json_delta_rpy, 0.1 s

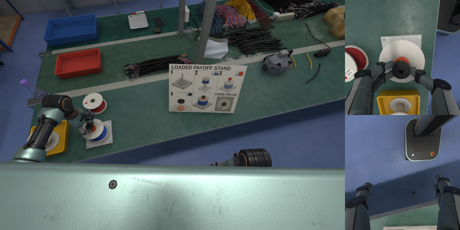R 197 -249 143, 0 0 -100, 0 100 0, 126, tips 0 -75 146, 12 74 147, -12 74 147. L 396 447 131, 1 1 -100, -99 -16 -1, 29, tips 0 22 144, 12 -24 146, -12 -24 146. Base. Camera 114 3 842, 45 1 -89, 2 -100 0

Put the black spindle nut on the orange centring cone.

{"left": {"position": {"x": 0.0, "y": 0.5, "z": -0.1}, "rotation": {"roll": 0.0, "pitch": 0.0, "yaw": -11.3}, "grip": 0.11}}
